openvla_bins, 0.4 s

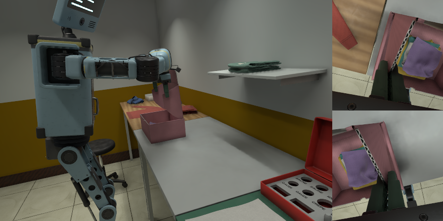R 4 -88 1192, 14 96 26, 22 22 -95, 4. L -71 -141 1437, 14 96 24, 35 18 -92, 3. Base. Camera 466, -10 -97 -24

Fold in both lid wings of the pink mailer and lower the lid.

112 144 127 136 134 97 10 113 144 126 138 135 99 8 128 128 128
